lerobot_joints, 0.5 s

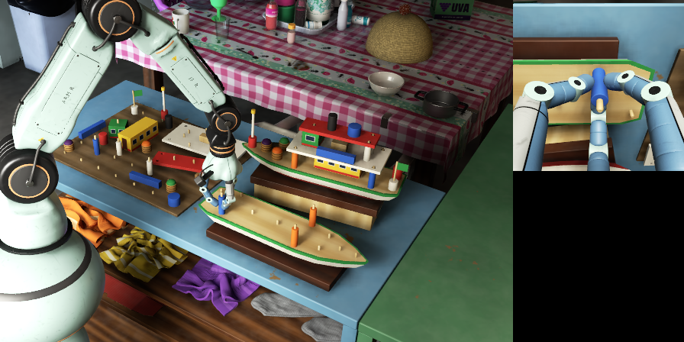R joints 35 24 118 6 34 -101, 345 -248 111, 0 1 -100, 50 87 1, 12, tips 0 -14 146, 13 7 146, -11 6 146. Torso joints 310. Base. Camera -726 -1010 1124, 70 43 -57, 54 -84 3
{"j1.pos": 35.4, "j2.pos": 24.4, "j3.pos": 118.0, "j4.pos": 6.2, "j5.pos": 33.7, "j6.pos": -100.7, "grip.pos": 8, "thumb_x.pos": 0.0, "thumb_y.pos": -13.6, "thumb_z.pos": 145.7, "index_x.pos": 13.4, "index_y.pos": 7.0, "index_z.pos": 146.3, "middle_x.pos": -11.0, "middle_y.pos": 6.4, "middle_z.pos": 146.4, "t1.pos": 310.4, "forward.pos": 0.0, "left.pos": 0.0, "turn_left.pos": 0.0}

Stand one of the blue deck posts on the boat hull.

{"j1.pos": 35.3, "j2.pos": 25.0, "j3.pos": 118.1, "j4.pos": 6.3, "j5.pos": 33.0, "j6.pos": -100.8, "grip.pos": 0, "thumb_x.pos": 0.0, "thumb_y.pos": -8.6, "thumb_z.pos": 143.7, "index_x.pos": 5.3, "index_y.pos": 1.9, "index_z.pos": 142.3, "middle_x.pos": -3.0, "middle_y.pos": 1.4, "middle_z.pos": 142.3, "t1.pos": 310.4, "forward.pos": 0.0, "left.pos": 0.0, "turn_left.pos": 0.0}
